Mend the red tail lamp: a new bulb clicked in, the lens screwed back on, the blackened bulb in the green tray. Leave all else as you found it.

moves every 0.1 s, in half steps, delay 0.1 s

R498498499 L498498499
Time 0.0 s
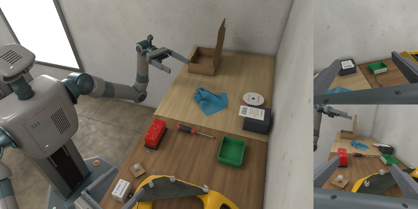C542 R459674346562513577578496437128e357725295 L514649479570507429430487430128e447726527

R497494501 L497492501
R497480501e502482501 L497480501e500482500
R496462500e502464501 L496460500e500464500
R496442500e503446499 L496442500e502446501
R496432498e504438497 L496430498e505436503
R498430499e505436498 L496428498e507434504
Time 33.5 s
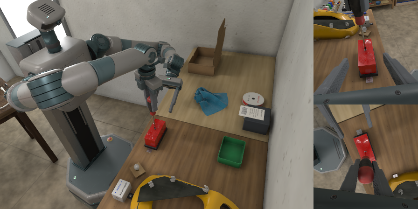C542 R479666425500600499577499437028e418590367 L487688444466550420408500540086e491677577

R496504498502336501500
R496504498499336502500e518552486
R496504498499336502500
R496504500499334502500
R496504498499334502500e515546492
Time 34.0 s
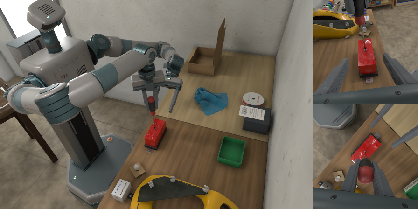C542 R479666425500600500592500539028e420599364 L487688444465550420408500540086e491677577

R496504498499334502500
R496502498499344502500
R496488498500384500500
R496474498500440500500
R496470498500518500500
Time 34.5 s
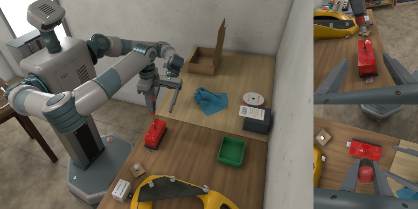C542 R479665425500600500518500598028e422606363 L487688444465550420408499540086e491677577

R496476498500584500500e493466510
R496488500500628500500e490460511
R498496499500648500500e488458510
R498496499501658498500
R499498497501664498500
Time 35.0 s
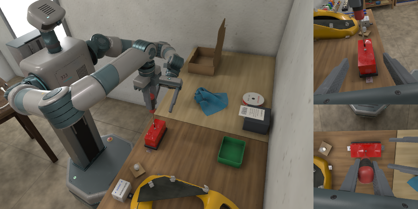C542 R479662425499600500571501571028e420598364 L487688444465550420408500540086e491677577

R496498498501666498500
R496498498500668500500e488456516
R496498498500668500500
R496498498498668499500
R496498498498668499500e485448526
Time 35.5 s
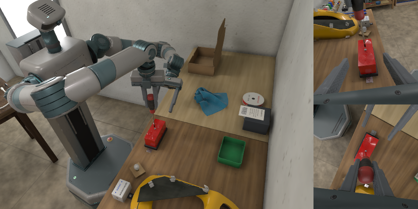C542 R479662425499600500595501468028e417589367 L487688444465550420408500540086e491677577

R496498498498668499500
R496498498499668497500
R496498498499668497500e483444534
R496498500501668498500
R496498500501668498500
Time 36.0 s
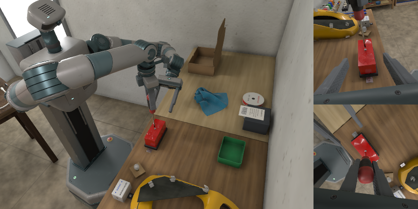C542 R479663425500600499513500401028e414578373 L487688444465550420408499540086e491677577

R496498500501668498500e484442550
R496498498498668499500
R496498498498668499500
R496498500498668499500
R497498501500668500500
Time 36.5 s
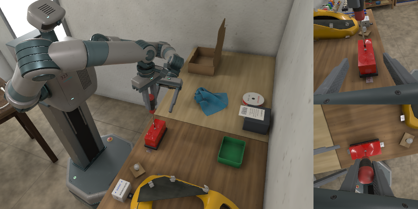C542 R479663425500600500416500446028e410567383 L487688444465550420408499540086e491677577

R497498501501666498500
R498498499501628498500
R498496499498580499500
hold
R496498498500512500500
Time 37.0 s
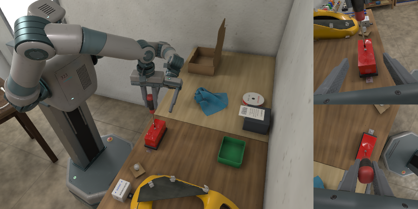C542 R479663425500600500405500530028e408560393 L487688444465550420408500540086e491677577

hold
hold
R496512498
R496524500501490498500
R496526498500450500500
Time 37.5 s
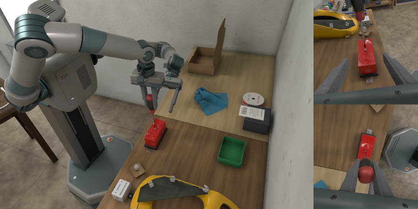C542 R479664425500600500405500533028e408560393 L487688444465550420408500540086e491677577

R496516498500402500500e518538455
R496506498500364500500e519550438
R497506496500344500500
R497506496502336501500
R499506497502334501500
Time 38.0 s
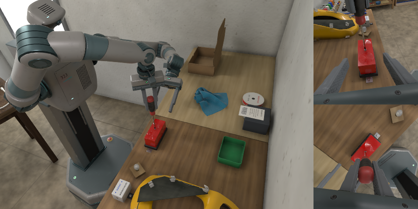C542 R479666425500600499407500464028e411568383 L487688444466550420408500540086e491677577

R499506497502332501500e522570437
R499506497502332501500
R498506499502332501500
R498506499502332501500
R498506499502332501500e520566459
